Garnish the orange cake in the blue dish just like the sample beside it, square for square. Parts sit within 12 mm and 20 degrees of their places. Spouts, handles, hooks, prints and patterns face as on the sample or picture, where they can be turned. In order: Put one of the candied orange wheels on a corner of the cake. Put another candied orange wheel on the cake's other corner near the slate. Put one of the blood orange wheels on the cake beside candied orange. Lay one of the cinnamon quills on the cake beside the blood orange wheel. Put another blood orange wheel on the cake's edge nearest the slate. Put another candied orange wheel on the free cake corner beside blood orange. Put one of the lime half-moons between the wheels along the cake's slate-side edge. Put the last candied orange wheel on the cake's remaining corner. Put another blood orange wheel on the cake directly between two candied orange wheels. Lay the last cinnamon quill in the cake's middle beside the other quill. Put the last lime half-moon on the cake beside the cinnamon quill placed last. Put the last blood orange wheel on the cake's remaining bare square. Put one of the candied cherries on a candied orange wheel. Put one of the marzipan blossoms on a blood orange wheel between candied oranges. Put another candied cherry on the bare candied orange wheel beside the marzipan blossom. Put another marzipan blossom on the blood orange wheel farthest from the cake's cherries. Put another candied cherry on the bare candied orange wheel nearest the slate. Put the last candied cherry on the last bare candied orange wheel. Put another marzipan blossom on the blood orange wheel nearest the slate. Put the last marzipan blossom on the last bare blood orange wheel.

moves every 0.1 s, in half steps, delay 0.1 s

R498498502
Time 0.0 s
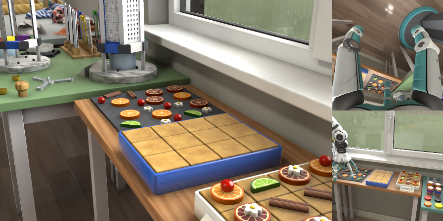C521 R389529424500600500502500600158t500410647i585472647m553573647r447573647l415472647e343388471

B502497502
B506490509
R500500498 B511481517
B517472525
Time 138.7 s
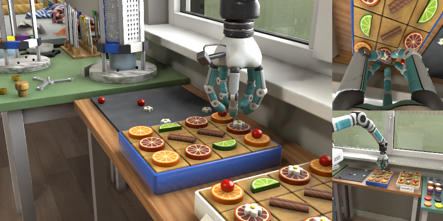C521 R530571461500600500522500598042t500471647i527491647m517523647r483523647l473491646e451445454

R458498591500486502500t500491500i510497500m506508500r494508500l490497500
R460500591500488502500
R460504590500488500500
R460506590502488500500l499499500
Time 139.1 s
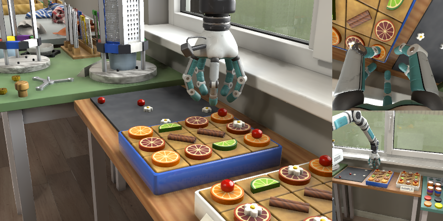C521 R521572481500600500512501599063t500460647i537488647m523532647r477532647l462488647e448440465

R460514590502488500500
R464522586500488500500
R472534573500490500500
R484540556502492500500
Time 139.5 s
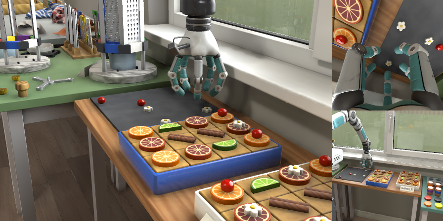C521 R513576501500600499503501600064t500460647i538487647m523532647r476532647l462487647e445440476

R496534534
R502524514
R502512502
hold
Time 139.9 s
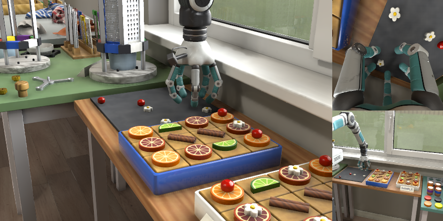C521 R513583507500600500501500600064t500460647i538487647m523532647r476532647l462487647e445447481

hold
R500498498500498500500
hold
R502504498
R506516501
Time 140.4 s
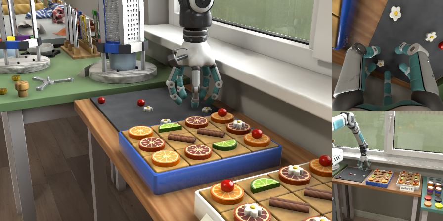C521 R513583507500600500500500600064t500460647i538487647m523532647r476532647l462487647e445448481

R508524501500502498500
R504526501
R502522498t500504500i496501500m498497500r502497500l503501500
R498516498t500507500i493502500m496494500r504494500l506502500
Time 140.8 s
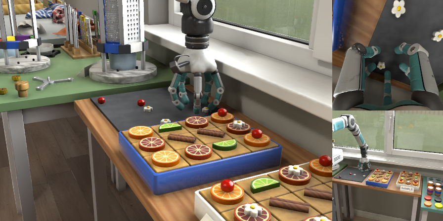C521 R514588508500600500501500600064t500460647i538487647m523532647r476532647l462487647e446454481

R502508498t500510500i490503500m494492500r506492500l509503500
R504502501t500505500i495502500m497496500r503496500l505502500
R504500501t500505500i495502500m497496500r503496500l505502500
R506500501t500501499i498501499m499499499r501499499l501501499
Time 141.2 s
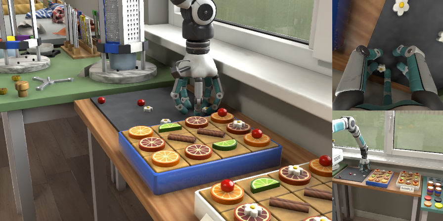C521 R515591508500600500501500600048t500469647i531490647m519526647r481526647l469490647e447456481

R506498501500500500500t500504499i494502498m496495498r504495498l506502498
Rt500504499i494502498r503495498
R500496498t500504499m497496498r503495498l505502498
R500494498t500503499i497501499m498497499r502495499l504503499
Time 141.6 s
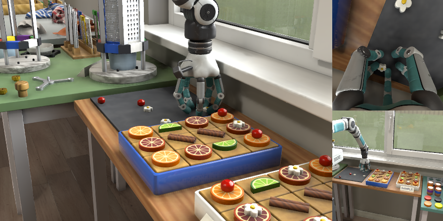C521 R516591508500600500501500600040t500472646i526491645m516522645r484524646l473490646e447458481

R500488498i497501499l504503499
R498480498m499498500
R494472497t500497501i504499502m502503502r497500501l499502501
R487468494l497502501
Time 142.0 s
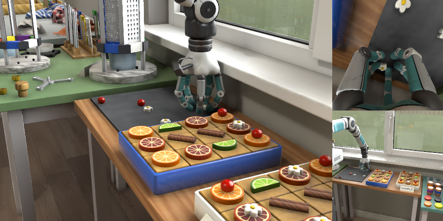C521 R516589508500600500501500600034t500475645i523493644m514519644r486523646l475490645e446456481

R487474494t500497502r496500501l497503502
R493486495
Rr498498500
hold
